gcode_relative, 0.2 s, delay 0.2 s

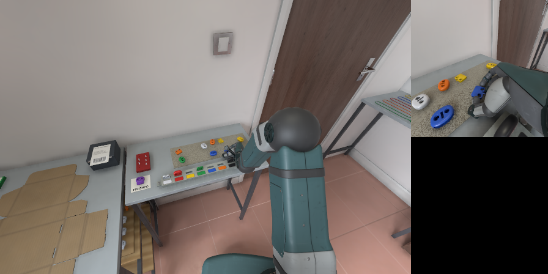R 634 144 3, 39 60 -70, 84 -55 0, 19, tips 17 22 107, 17 70 108, 6 43 74. Base. Head 7 44. Camera 22 183 683, 71 9 -69, 12 -99 0

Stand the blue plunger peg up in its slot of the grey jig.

G91 G1 X0.0 Y0.0 Z0.0 A0.0 B0.0 C0.0 S13.1
M100 (index) 0.1 -1.2 0.0
